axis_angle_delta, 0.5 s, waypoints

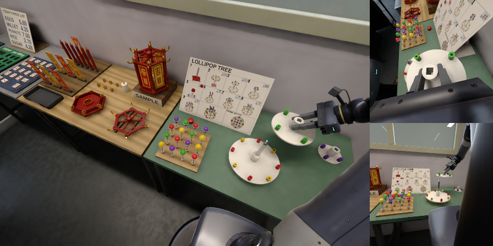R 541 -31 243, -3 70 -71, 100 4 0, 33. Base. Camera 9 184 757, 55 26 -80, 42 -91 0

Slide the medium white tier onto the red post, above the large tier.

position: -8.8 7.2 0.3; rotation: 0.03 0.02 1.00 13.0; gripper: 2.2
base: 0.0 0.1 0.1
